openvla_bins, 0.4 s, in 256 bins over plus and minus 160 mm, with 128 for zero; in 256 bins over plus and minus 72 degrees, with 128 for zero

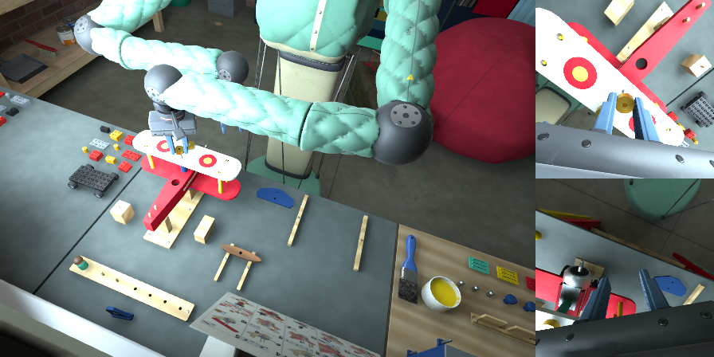R -112 -160 953, -9 62 78, 96 -15 22, 43. L -247 -82 838, -8 61 78, -98 8 -17, 24. Base. Camera 854, 9 -62 -78

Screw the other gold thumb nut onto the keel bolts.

140 133 150 130 110 105 99 129 128 128 128 128 128 0 128 128 128
